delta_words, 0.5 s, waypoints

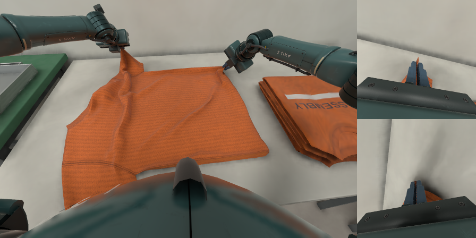R 219 363 620, -18 77 61, 60 58 -55, 4. L -252 287 656, -8 61 79, 99 -2 12, 5. Base. Head 3 50. Camera 1200, 0 77 64, 100 0 0

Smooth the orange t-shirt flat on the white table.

R right 1 down 13 away 4 tipaway 0 close 3 L left 2 down 56 away 28 tipaway 0 open 2 B500500500 E500499
